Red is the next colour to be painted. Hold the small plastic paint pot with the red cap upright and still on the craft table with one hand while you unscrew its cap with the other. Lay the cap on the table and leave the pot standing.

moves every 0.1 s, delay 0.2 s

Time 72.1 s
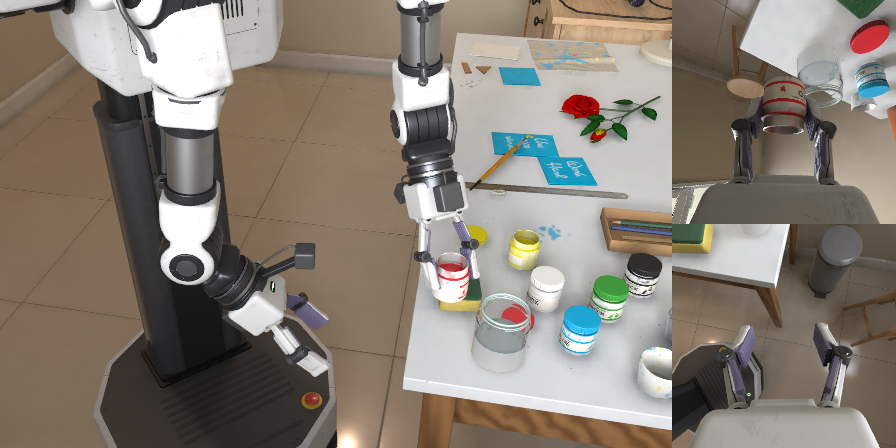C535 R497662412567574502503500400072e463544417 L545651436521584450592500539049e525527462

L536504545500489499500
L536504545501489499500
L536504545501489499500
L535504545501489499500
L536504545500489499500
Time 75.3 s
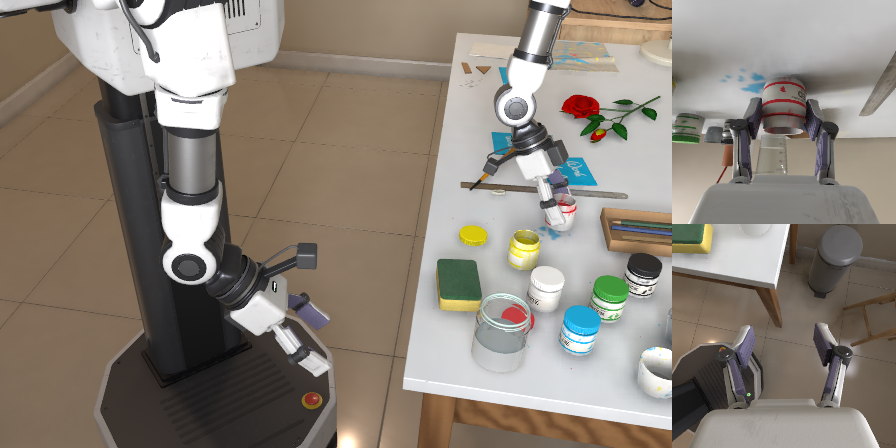C535 R498663412567574502503500400072e463544417 L607678511547584472552500586060e589556542

L493475506502500502500
L492466507504500506500
L492461506505500509500
L492462504507500512500
L493465503508500514500
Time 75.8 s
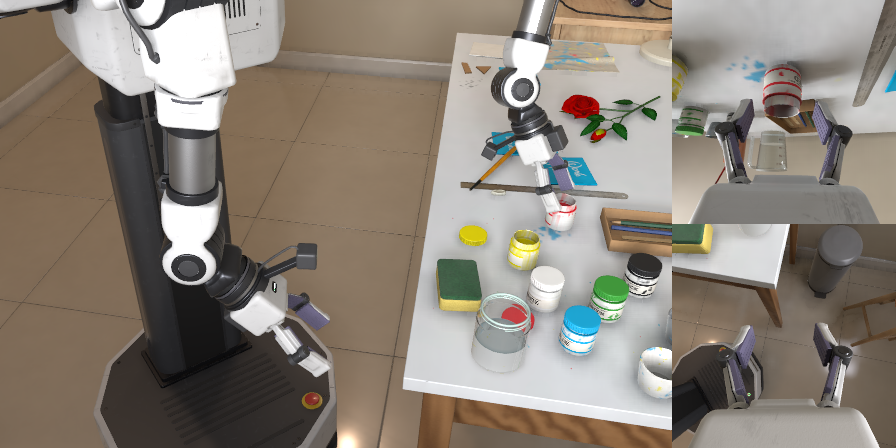C535 R498663412567574502503500400072e463544417 L605669513544586475552499586072e588551559

L494468502508500515500
L494472502508501514500
L495479502506501511500
L496485502504500507500
L498492502
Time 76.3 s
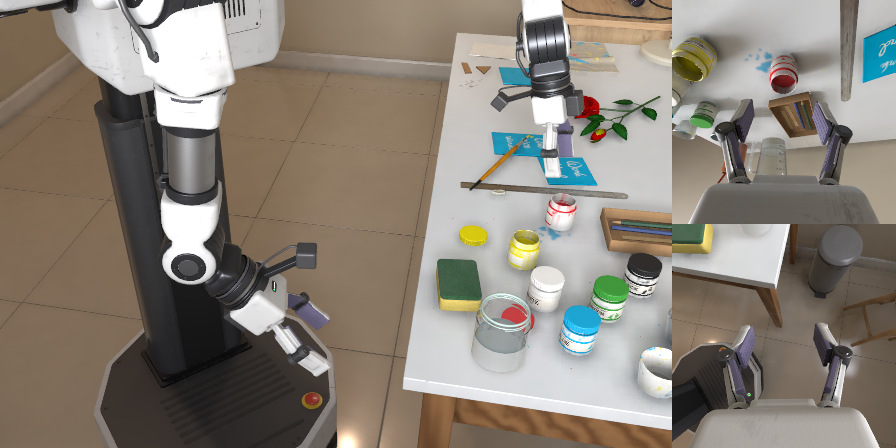C535 R498663412567574502503500400072e463544417 L602653513522596486552500585072e580556585

L499496503501500501500
hold
hold
L498498501
hold
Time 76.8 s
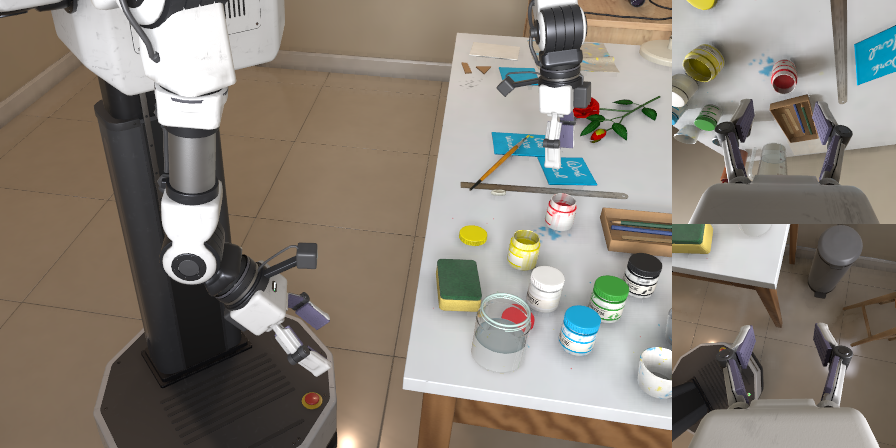C535 R498662412567574502503500400072e463544417 L602649514516598490552500585072e580554585

hold
hold
hold
hold
hold
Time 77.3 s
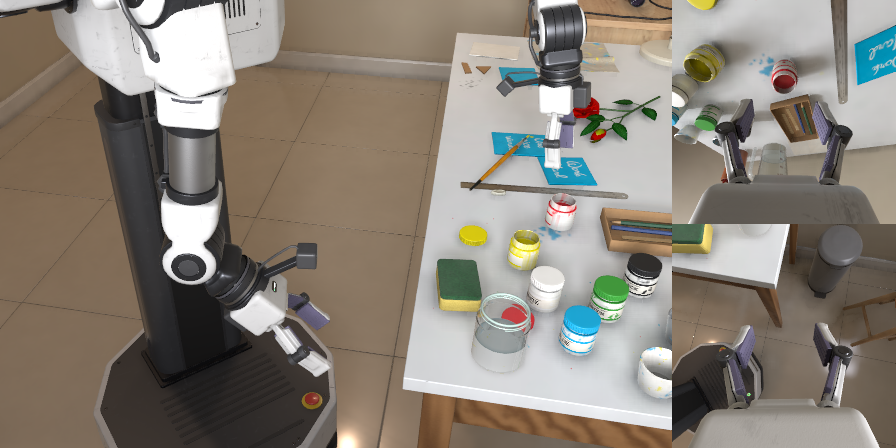C535 R498663412567574502503500400072e463544417 L602649514516598490552500585072e581553584

hold
hold
hold
hold
hold
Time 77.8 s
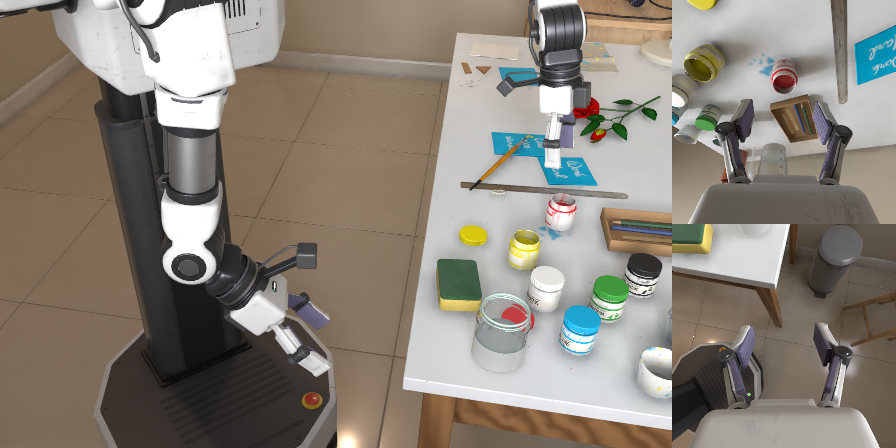C535 R498663412567574502503500400072e463544417 L602649514516598490552500585072e581553584

done
